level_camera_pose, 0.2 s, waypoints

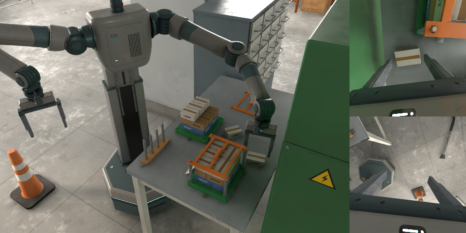R -582 787 969, 0 100 0, -90 0 -43, 128. L 348 996 1001, 0 100 0, -93 0 37, 98. Base. Camera 1070, -3 61 79, 100 4 0
R355697492500600500410500457128 L587749500500600500407500537098 B500500500

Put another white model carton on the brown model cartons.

L587750500
